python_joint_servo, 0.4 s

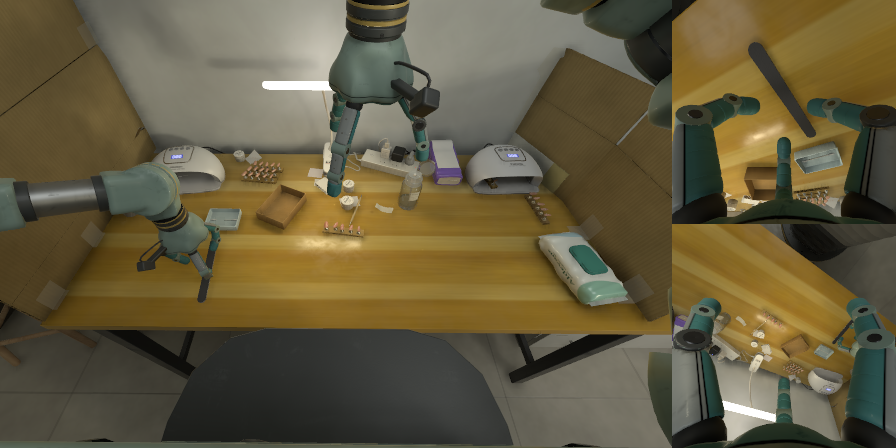R joints 112 18 -85 98 -110 122 130, 439 -35 376, 0 0 -100, 0 100 0, 142, tips 0 -82 147, 71 41 147, -71 41 147. L joints 85 56 -110 106 102 -79 -11, 457 315 53, 2 -1 -100, -7 100 -1, 58, tips 0 36 138, 33 -19 139, -32 -18 139. Torso joints 354. Camera 103 2 632, 63 0 -78, 1 -100 0
right.servo_j([1.948, 0.320, -1.476, 1.713, -1.923, 2.136, 2.274])
right.gripper.move(0.142)
right.move_thumb(0.000, -0.082, 0.147)
right.move_index(0.071, 0.041, 0.147)
right.move_middle(-0.071, 0.041, 0.147)
left.servo_j([1.490, 0.971, -1.914, 1.847, 1.786, -1.380, -0.190])
left.gripper.move(0.058)
left.move_thumb(0.000, 0.036, 0.138)
left.move_index(0.033, -0.019, 0.139)
left.move_middle(-0.032, -0.018, 0.139)
torso.move(0.354)

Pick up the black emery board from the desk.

left.servo_j([1.502, 0.956, -1.923, 1.834, 1.815, -1.409, -0.191])
left.move_thumb(0.000, 0.037, 0.138)
left.move_middle(-0.031, -0.018, 0.139)
